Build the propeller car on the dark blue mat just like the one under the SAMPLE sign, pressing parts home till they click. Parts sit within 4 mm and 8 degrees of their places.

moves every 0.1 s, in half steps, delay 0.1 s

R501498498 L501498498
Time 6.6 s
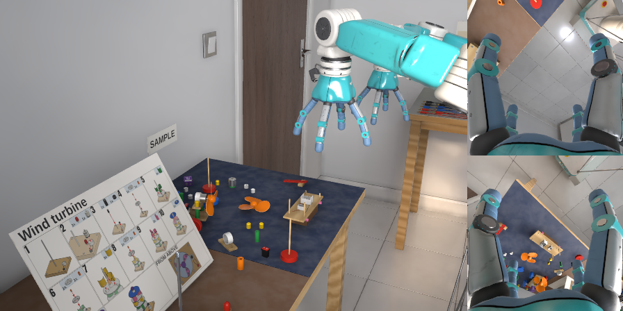C522 R597598579500600501452500412126t500427623i572500623m500572623r428500623e645554631 L544580482501600500547500588126t500573623i573500623m500427623r427500623e584539423

R506486505 L511486493
R510468516 L524468486
R515448525 L541450479
R519434531 L550436474
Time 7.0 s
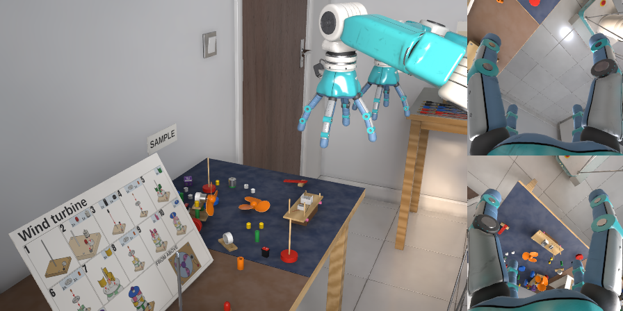C522 R598594581500600501452500412126t500427623i572500623m500572623r428500623e646553632 L547576480501600500547500588126t500573623i573500623m500427623r427500623e585538421

R521428535 L553430471
R521428535e534452512 L553430471
R517436530e535450508 L547440474500500500500
R514448524e525466505 L539452478
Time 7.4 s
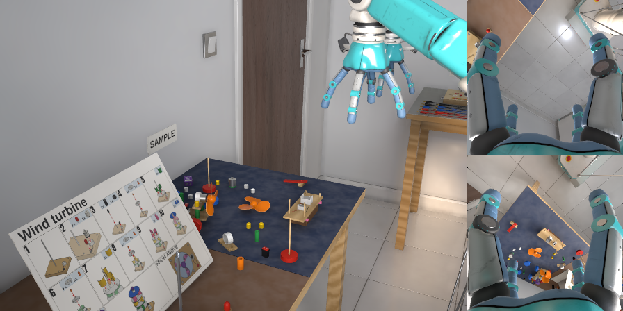C522 R602579588500600501452500412126t500427623i572500623m500572623r428500623e653545635 L558562474500600500547500588126t500573623i573500623m500427623r427500623e590537417

R509468515498500499500e513484503 L523470485500500500500
Re506494502 L509486495
R500498500500500500500
hold
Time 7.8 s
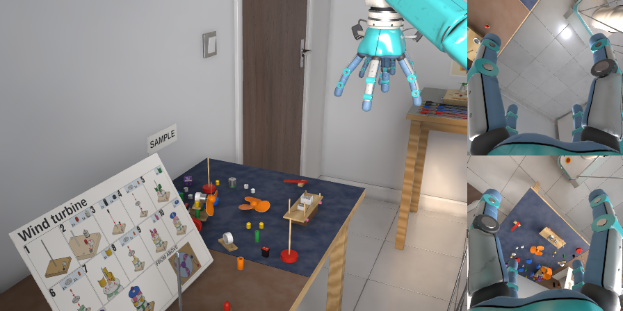C522 R603574591500600500452500412126t500427623i572500623m500572623r428500623e656540636 L562557471500600500547500588126t500573623i573500623m500427623r427500623e593536415

hold
R503498500
hold
L501494498
hold
L503496500
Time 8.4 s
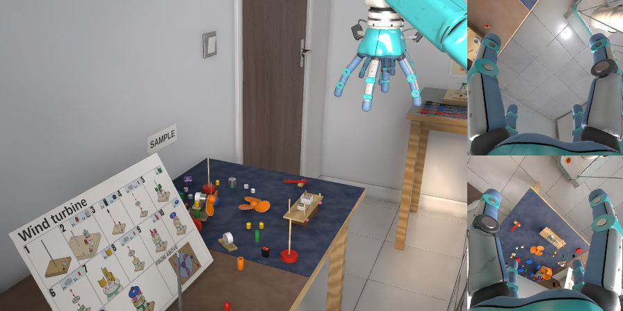C522 R603574591500600500452500412126t500427623i572500623m500572623r428500623e656540636 L562556471500600500547500588126t500573623i573500623m500427623r427500623e593536415

hold
hold
hold
B500500505
B500500512
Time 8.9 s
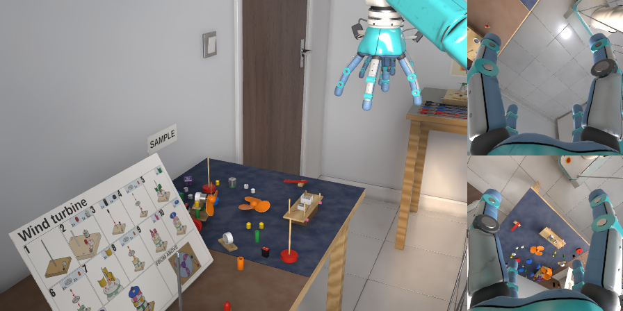C522 R603574591500600500452500412126t500427623i572500623m500572623r428500623e656540636 L562556471500600500547500588126t500573623i573500623m500427623r427500623e592536415

B500500522
R503496497 B500501531
L504498495 B500502538
B500503544
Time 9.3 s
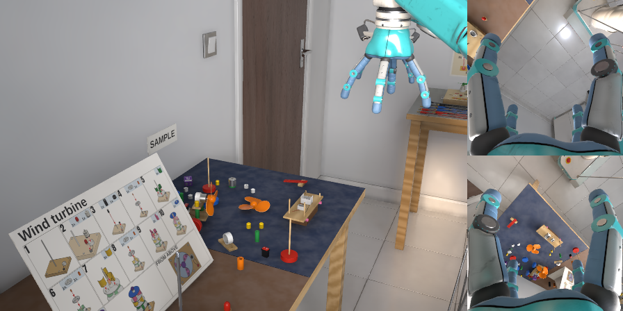C522 R600574587500600500457500410126t500427623i572500623m500572623r428500623e650540635 L565556466500600500543500590126t500573623i573500623m500427623r427500623e599536411

R498498499 B500504551
B500505557
L501496498 B500507563
B500509567
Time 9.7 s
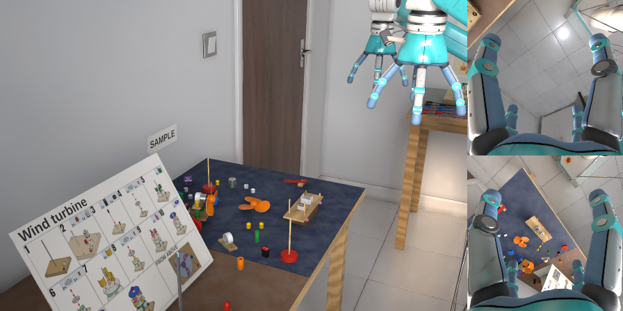C522 R591574575500600500470500404126t500427623i572500623m500572623r428500623e634540630 L575556450500600500529500596126t500573623i573500623m500427623r427500623e616536401

B500511572
L501498498 B501513575
R500498500 B501515578
B502518579
